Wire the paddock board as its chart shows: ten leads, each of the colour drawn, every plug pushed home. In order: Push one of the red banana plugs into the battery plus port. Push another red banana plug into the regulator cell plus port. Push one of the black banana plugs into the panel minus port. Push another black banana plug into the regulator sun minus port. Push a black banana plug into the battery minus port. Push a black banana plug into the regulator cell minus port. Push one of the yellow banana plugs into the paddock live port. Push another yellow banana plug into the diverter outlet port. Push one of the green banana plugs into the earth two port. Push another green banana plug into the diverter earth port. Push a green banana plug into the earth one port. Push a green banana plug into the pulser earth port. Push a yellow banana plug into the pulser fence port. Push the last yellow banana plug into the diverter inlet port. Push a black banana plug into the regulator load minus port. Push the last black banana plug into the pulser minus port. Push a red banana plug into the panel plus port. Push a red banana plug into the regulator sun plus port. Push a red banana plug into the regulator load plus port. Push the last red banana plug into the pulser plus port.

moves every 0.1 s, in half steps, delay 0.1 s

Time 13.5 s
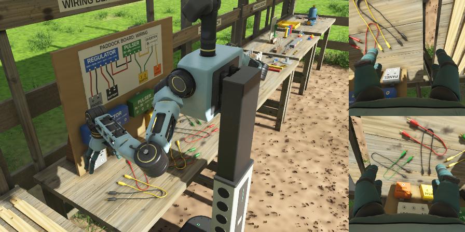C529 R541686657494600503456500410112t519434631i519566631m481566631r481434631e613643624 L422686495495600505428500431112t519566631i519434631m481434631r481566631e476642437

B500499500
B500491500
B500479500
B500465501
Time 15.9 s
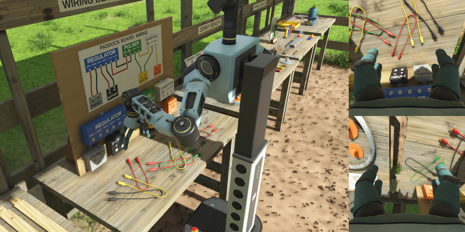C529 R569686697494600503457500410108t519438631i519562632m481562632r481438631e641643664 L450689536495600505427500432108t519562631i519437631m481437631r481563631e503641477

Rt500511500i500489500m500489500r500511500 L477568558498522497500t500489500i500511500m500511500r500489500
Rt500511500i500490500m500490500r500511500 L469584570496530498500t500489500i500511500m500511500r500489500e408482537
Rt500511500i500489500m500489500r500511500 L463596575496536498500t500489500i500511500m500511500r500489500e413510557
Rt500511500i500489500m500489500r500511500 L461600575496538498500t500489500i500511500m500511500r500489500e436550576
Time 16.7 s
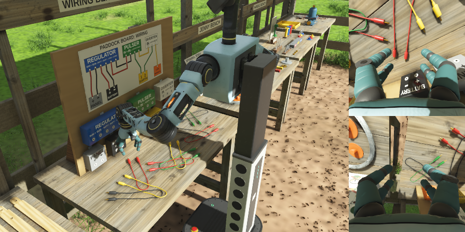C529 R569686697494600503457500410053t519467632i519536632m481536632r481464632e641643664 L439719558501600500408501461052t519533631i519464632m481464632r481536632e483651497

Rt500505499i500490499m500490499r500505499 L495560519t500495500i500505500m500505500r500495500
Rt500504499i500494499m500494499r500506499 L500538507t500496499i500506499m500506499r500494499
Rt500504499i500495499m500495499r500506499 Lt500495499i500506499m500506499r500494499
Rt500513497i500483495m500483495r500519495 Lt500488497i500518495m500518495r500482495
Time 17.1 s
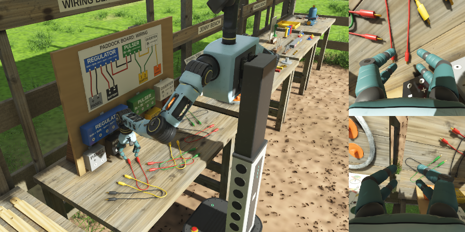C529 R569686697494600503457500410035t519475630i519526631m481526631r481474631e641643664 L438727561500600500406500465035t519524631i519474631m481474631r481526631e483655502

Rt500504500i500493499m500493499r500507499 Lt500496499i500506499m500506499r500494499
Rt500496501i500503501m500503501r500497501 Lt500504501i500497501m500497501r500503501
Li500493502m500493502
hold
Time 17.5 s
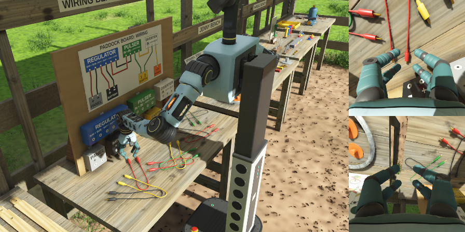C529 R569686697494600503457500410034t519475631i519525631m481525631r481476631e641643664 L438727561500600500406500465034t519525631i519476631m481476631r481525631e483655502

R502500499
Ri500501500m500501500 L502498496
hold
hold
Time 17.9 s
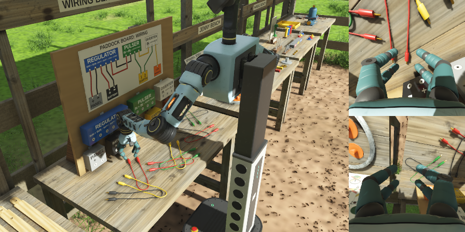C529 R569686697494600503457500410036t519474631i519526631m481526631r481474631e641643664 L438727561500600500406500465035t519526631i519475631m481475631r481526631e483655501

hold
L500512500500502500500t500494500i500506500m500506500r500494500
L500526500t500498499i500503499m500503499r500496499
L500542500500504500500t500492498i500513497m500513497r500487497
L500548500t500495500i500504500m500504500r500495500
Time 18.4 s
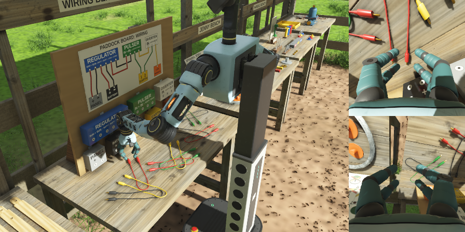C529 R569686697494600503457500410036t519474631i519526631m481526631r481474631e641643664 L438730561500600500406500466028t519523631i519478631m481478631r481522631e483656503

L500550500501504502500t500497501i500503501m500503501r500497501
L502544499t500498501i500501501m500501501r500499501
L502538499t500497499i500505499m500505499r500495499
L502530499t500489496i500516494m500516494r500483494
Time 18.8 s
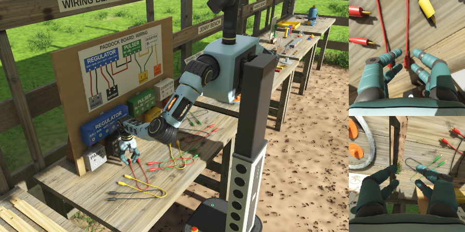C529 R569686697494600503457500410036t519474631i519526631m481526631r481474631e641643664 L437738561500600500405500468018t519518631i519483631m481483631r481517631e484659506

L502520499t500496499i500505499m500505499r500494499
L502514499t500491497i500512495m500512495r500488495
L501510497t500505502i500492503m500492503r500509503
L501510497t500500502i500498503m500493503r500507503
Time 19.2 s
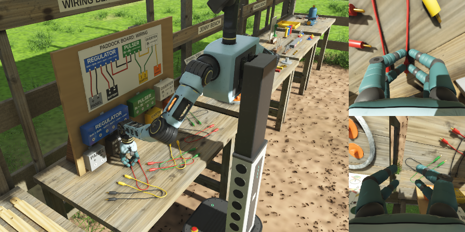C529 R569686697494600503457500410036t519474631i519526631m481526631r481474631e641643664 L438741561499600501405499468000t519509628i519494627m481491628r481508628e484659507

L501510497
L499508498t500498501r500503501
Lt500499500i500503499m500505499r500495499
L502506499t500491496i500514493m500517493r500483493
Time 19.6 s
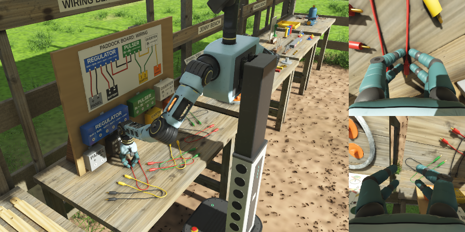C529 R569686697494600503457500410036t519474631i519526631m481526631r481474631e641643664 L437742561499600500405500468004t519511631i519490630m481485631r481514631e484660507

Lt500484492i500523487m500527487r500474487
L501506497t500484491i500523486m500527485r500473485
L501506497t500485492m500526486
hold
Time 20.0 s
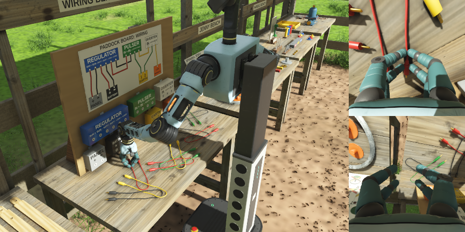C529 R569686697494600503457500410036t519474631i519526631m481526631r481474631e641643664 L437743561499600501405499468000t519508629i519493629m481488630r481512630e485660507

hold
L502506499
Le481486500
Le468474498
Le461466498
L501490497
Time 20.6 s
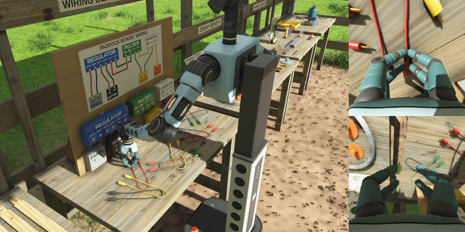C529 R569686697493600503457500410036t519474631i519526631m481526631r481474631e641643664 L437743561499600501405499468000t519508629i519493629m481489630r481512630e481656506

L500462496e476464479
L503428486
L512400469502500499500
L525390445
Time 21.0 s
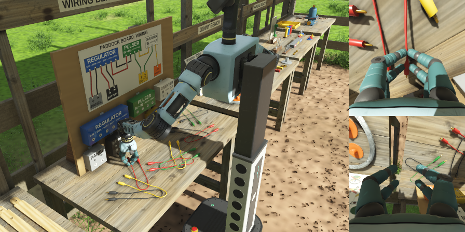C529 R569686698494600503457500410036t519474631i519526631m481526631r481474631e641643664 L438733559499600501405499468000t519508629i519493629m481488630r481512630e478648500

L536386420
L544392402
L550396393499498498500
Re498500501 L552396397499494498500e499268463
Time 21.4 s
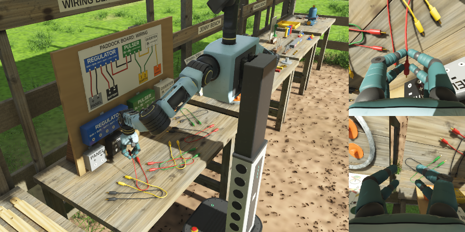C529 R569686697494600503457500410036t519474631i519526631m481526631r481474631e641643664 L444714544498600502406499467000t519508629i519493629m481488630r481512630e477623484

L553390401498490497500e513260495
L548380409498486497500
L542370419498484497500
L533362434499482498500
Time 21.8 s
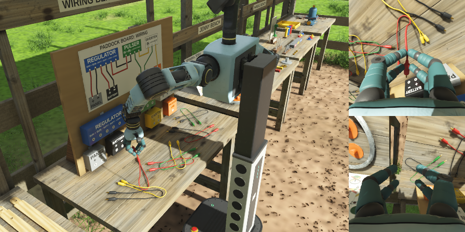C529 R569686697494600503457500410036t519474631i519526631m481526631r481474631e641643664 L452698530498600501407499462000t519508629i519493629m481488630r481512630e482584485

L523354449501480497500
L515350463501480497500e625416495
L508346474501480497500e629466470
L510346485501480497500e619512450
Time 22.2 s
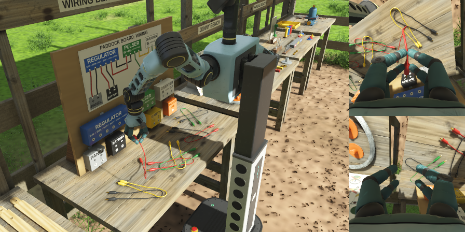C529 R569686697494600503457500410036t519474631i519526631m481526631r481474631e641643664 L455669522498600500413499451000t519508629i519493629m481488630r481512630e503566485

L514344492501482497500e601548439
L514346496501482497500e570570442
L511346498499484498500e534582447
L509354499499486498500e504570463
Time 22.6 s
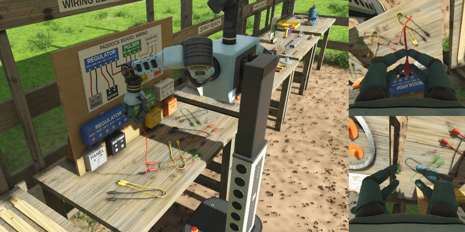C529 R569686697494600503457500410036t519474631i519526631m481526631r481474631e641643664 L457646521498600501418499442000t519508629i519493629m481488630r481512630e518576475

L504366500499488498500
L503390501
L503414501499494498500
L503442501
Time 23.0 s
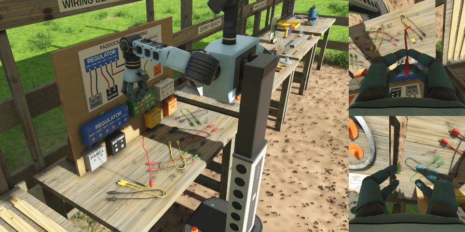C529 R569686697494600503457500410036t519474631i519526631m481526631r481474631e641643664 L458624521499600500422499437000t519508629i519493629m481488630r481512630e517580473

hold
hold
hold
hold
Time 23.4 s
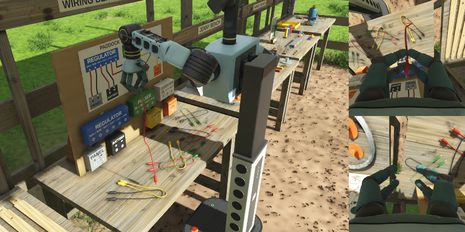C529 R569686697494600503457500410036t519474631i519526631m481526631r481474631e641643664 L458619521499600500423499436000t519508629i519493629m481488630r481512630e516580473

hold
hold
hold
L501500502
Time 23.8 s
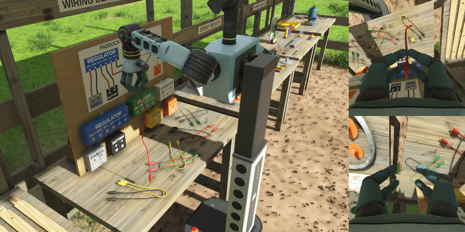C529 R569686697494600503457500410036t519474631i519526631m481526631r481474631e641643664 L458619521499600500423499436000t519508629i519493629m481488630r481512630e516580473

hold
hold
hold
hold
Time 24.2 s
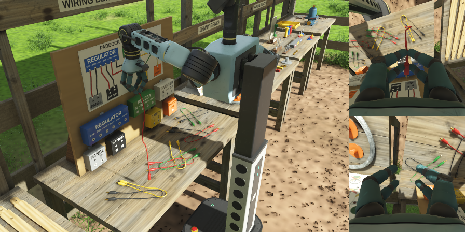C529 R569686697494600503457500410036t519474631i519526631m481526631r481474631e641643664 L458619521499600500423499436000t519508629i519493629m481488630r481512630e516580473

hold
hold
hold
hold
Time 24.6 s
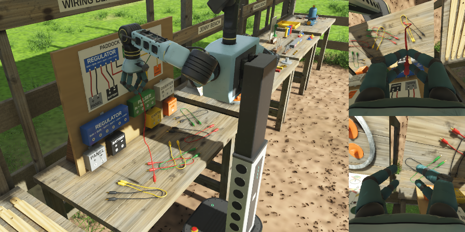C529 R569686697494600503457500410036t519474631i519526631m481526631r481474631e641643664 L458619521499600500423499436000t519508629i519493629m481488630r481512630e516580473

hold
hold
hold
hold
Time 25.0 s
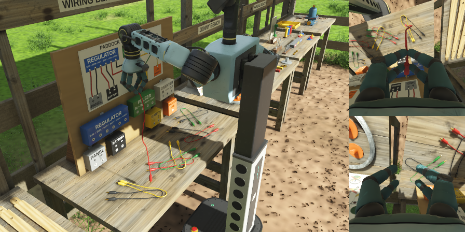C529 R569686697494600503457500410036t519474631i519526631m481526631r481474631e641643664 L458619521499600500423499436000t519508629i519493629m481488630r481512630e516580473

hold
hold
hold
hold
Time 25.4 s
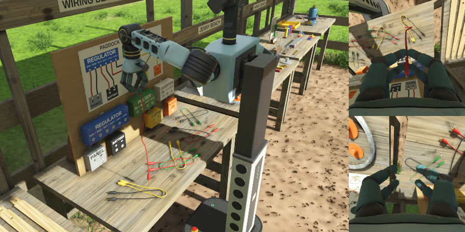C529 R569686697494600503457500410036t519474631i519526631m481526631r481474631e641643664 L458619521499600500423499436000t519508629i519493629m481488630r481512630e516580473

hold
hold
hold
hold
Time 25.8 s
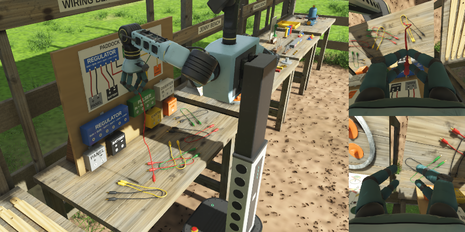C529 R569686697494600503457500410036t519474631i519526631m481526631r481474631e641643664 L458619521499600500423499436000t519508629i519493629m481488630r481512630e516580473

hold
hold
hold
hold
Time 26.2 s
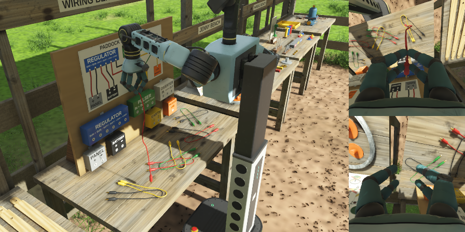C529 R569686697494600503457500410036t519474631i519526631m481526631r481474631e641643664 L458619521499600500423499436000t519508629i519493629m481488630r481512630e516580473

hold
hold
hold
hold
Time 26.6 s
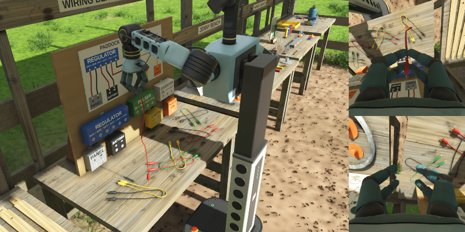C529 R569686697494600503457500410036t519474631i519526631m481526631r481474631e641643664 L458619521499600500423499436000t519508629i519493629m481488630r481512630e516580473

hold
hold
hold
hold
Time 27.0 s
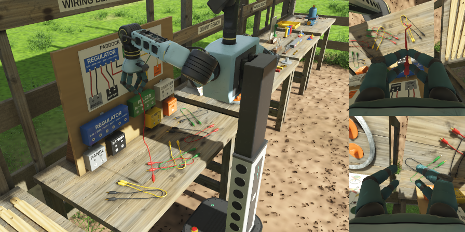C529 R569686697494600503457500410036t519474631i519526631m481526631r481474631e641643664 L458619521499600500423499436000t519508629i519493629m481488630r481512630e516580473

hold
hold
hold
hold
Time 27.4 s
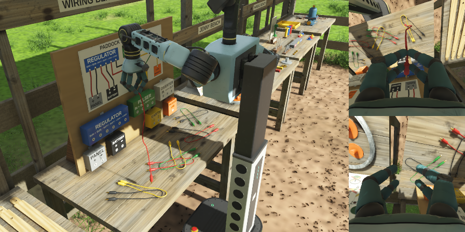C529 R569686697494600503457500410036t519474631i519526631m481526631r481474631e641643664 L458619521499600500423499436000t519508629i519493629m481488630r481512630e516580473

hold
hold
hold
hold
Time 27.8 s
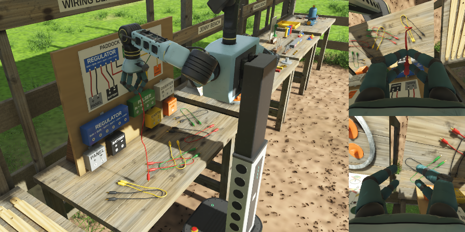C529 R569686697494600503457500410036t519474631i519526631m481526631r481474631e641643664 L458619521499600500423499436000t519508629i519493629m481488630r481512630e516580473

hold
hold
hold
hold
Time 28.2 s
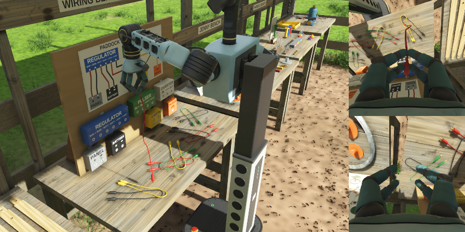C529 R569686697494600503457500410036t519474631i519526631m481526631r481474631e641643664 L458619521499600500423499436000t519508629i519493629m481488630r481512630e516580473

hold
hold
hold
hold
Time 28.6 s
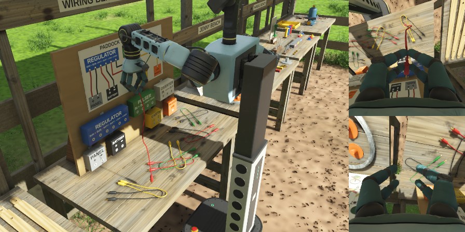C529 R569686697494600503457500410036t519474631i519526631m481526631r481474631e641643664 L458619521499600500423499436000t519508629i519493629m481488630r481512630e516580473

hold
hold
hold
hold
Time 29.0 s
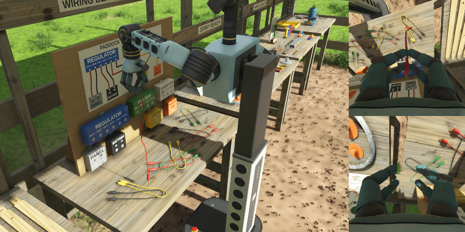C529 R569686697494600503457500410036t519474631i519526631m481526631r481474631e641643664 L458619521499600500423499436000t519508629i519493629m481488630r481512630e516580473

hold
hold
hold
hold
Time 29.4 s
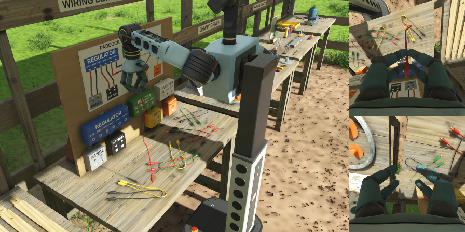C529 R569686697494600503457500410036t519474631i519526631m481526631r481474631e641643664 L458619521499600500423499436000t519508629i519493629m481488630r481512630e516580473

hold
hold
hold
hold
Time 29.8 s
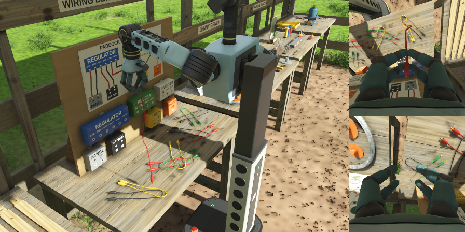C529 R569686697494600503457500410036t519474631i519526631m481526631r481474631e641643664 L458619521499600500423499436000t519508629i519493629m481488630r481512630e516580473

hold
hold
hold
hold
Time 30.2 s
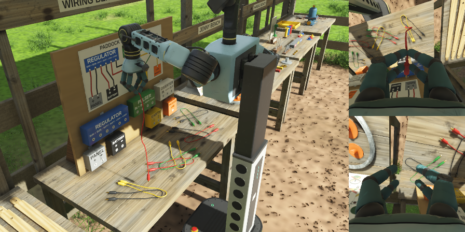C529 R569686697494600503457500410036t519474631i519526631m481526631r481474631e641643664 L458619521499600500423499436000t519508629i519493629m481488630r481512630e516580473

L513514513502498499500
L522534533
L525562557502496499500
L516584574500494500500e460496507
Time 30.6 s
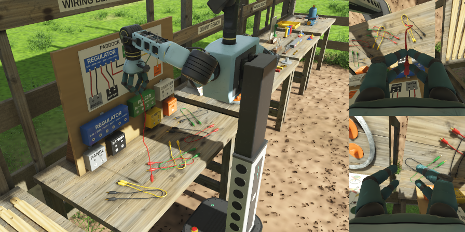C529 R569686697494600503457500410036t519474631i519526631m481526631r481474631e641643664 L460622524499600500424500436000t519508629i519493629m481488630r481512630e515580473

L491604582500492500500e426498516
L467618581502492499500e398510524
L455632573503492501500
L459642564504492502500
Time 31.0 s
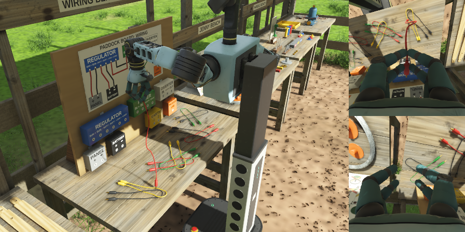C529 R569686697494600503457500410036t519474631i519526631m481526631r481474631e641643664 L458640538500600500426500432000t519508629i519493629m481488630r481512630e499581477

L475650552504490502500
L492654542504488502500
L511658533504488502500
L519658528503488505500
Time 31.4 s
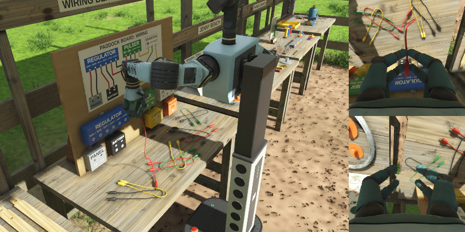C529 R569686697494600503457500410036t519474631i519526631m481526631r481474631e641644664 L453670548500600501431500427000t519508629i519493629m481488630r481512630e484593480

L509658527503488505500
L491656528502488503500
L475654532502490503500
L464654533502490503500
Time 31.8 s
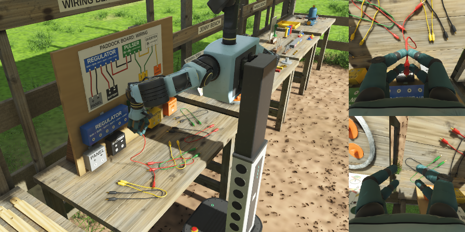C529 R569686697494600503457500410036t519474631i519526631m481526631r481474631e641644664 L452697553498600502436501423000t519508629i519493629m481488630r481512630e476615484

L456652536502490503500
L451646539500490504500
L442628544499492503500
L436602550499494503500
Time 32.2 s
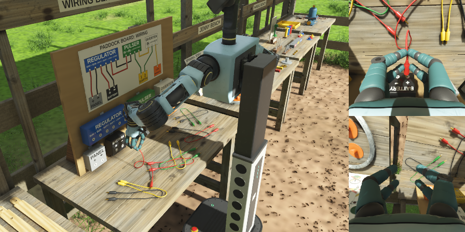C529 R569686697494600503457500410036t519474631i519526631m481526631r481474631e641644664 L444722559498600503441501420000t519508629i519493629m481488630r481512630e476639494

L435566548
L444534543
L463512527
hold
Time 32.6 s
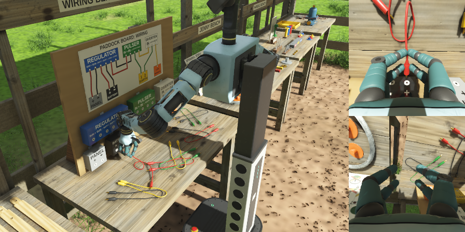C529 R569686698494600503457500410036t519474631i519526631m481526631r481474631e641644664 L435730567498600503442501419000t519508629i519493629m481488630r481512630e474649505

hold
hold
hold
hold
